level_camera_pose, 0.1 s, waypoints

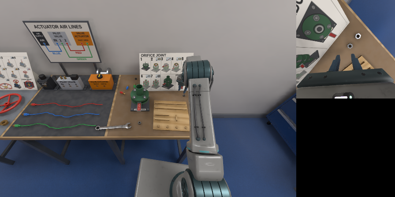R 264 672 677, 0 100 0, 74 0 -68, 35. Base. Camera 740, 0 75 66, 100 0 0
R566668419500600500574500432035 B500500500

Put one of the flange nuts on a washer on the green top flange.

R571671420500600500571500429036
